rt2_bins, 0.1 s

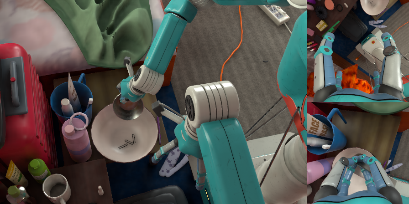R 484 -373 436, 25 -36 -90, -77 49 -41, 0, tips 0 -5 123, 7 0 123, 0 8 123, -8 0 123. L 419 -12 790, 0 0 -100, 0 -100 0, 126, tips 0 73 123, 73 0 123, 0 -73 123, -73 0 123. Camera 604 212 1489, -17 -45 -88, -97 23 7

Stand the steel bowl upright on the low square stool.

0 124 122 128 136 125 116 255 128 128 128 128 128 128 128 128 129 128 128 128 128 128 128 128 128 128 0 128 128 128 128 128 128 128 128 128 128 128 128
